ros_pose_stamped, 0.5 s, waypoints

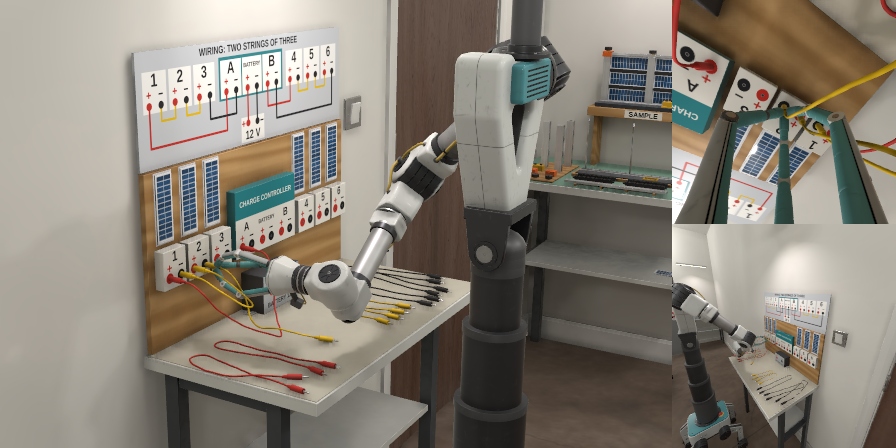R 617 40 966, 100 0 -4, 0 100 0, 2, tips 0 -7 199, 8 6 200, -5 3 198. Base. Camera -625 1631 1631, 49 -83 -27, -86 -51 0
pose: {position: {x: 0.6168, y: 0.0402, z: 0.9659}, orientation: {x: -0.001, y: 0.722, z: -0.001, w: 0.692}}
gripper: {position: 0.0020}
thumb: {thumb_x: 0.0000, thumb_y: -0.0066, thumb_z: 0.1989}
index: {index_x: 0.0082, index_y: 0.0058, index_z: 0.1996}
middle: {middle_x: -0.0046, middle_y: 0.0029, middle_z: 0.1979}
base: {forward: 0.0000, left: 0.0000, turn_left: 0.000}

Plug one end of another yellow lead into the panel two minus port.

pose: {position: {x: 0.6387, y: 0.0347, z: 0.9679}, orientation: {x: 0.000, y: 0.723, z: -0.003, w: 0.690}}
gripper: {position: 0.0000}
thumb: {thumb_x: 0.0000, thumb_y: 0.0008, thumb_z: 0.1966}
index: {index_x: -0.0019, index_y: -0.0012, index_z: 0.1965}
middle: {middle_x: 0.0016, middle_y: -0.0002, middle_z: 0.1958}
base: {forward: 0.0001, left: 0.0001, turn_left: 0.000}
